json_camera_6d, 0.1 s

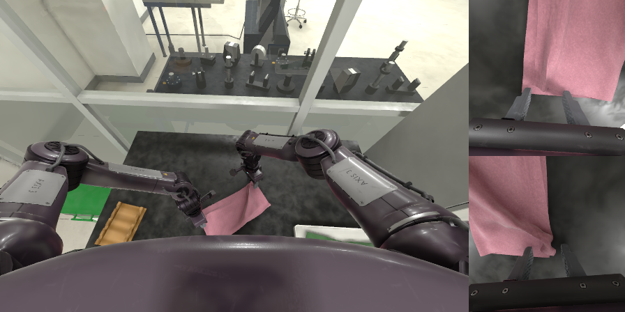R 87 128 859, 11 65 75, -51 -61 60, 44. L -149 278 773, 5 60 79, 53 66 -54, 50. Base. Head 0 58. Camera 1622, 0 -53 -85
{"right": {"position": [0.087, 0.128, 0.859], "rotation": [-0.851, 0.450, -0.270, -0.514, -0.612, 0.601], "gripper": 0.044}, "left": {"position": [-0.149, 0.278, 0.773], "rotation": [0.849, -0.444, 0.286, 0.526, 0.661, -0.535], "gripper": 0.050}, "base": [0.000, 0.000, 0.000], "head": [0.000, 1.011]}

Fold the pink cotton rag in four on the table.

{"right": {"position": [0.087, 0.129, 0.859], "rotation": [-0.852, 0.450, -0.270, -0.514, -0.612, 0.601], "gripper": 0.044}, "left": {"position": [-0.149, 0.278, 0.773], "rotation": [0.849, -0.444, 0.286, 0.526, 0.661, -0.535], "gripper": 0.050}, "base": [0.000, 0.000, 0.000], "head": [0.001, 1.011]}
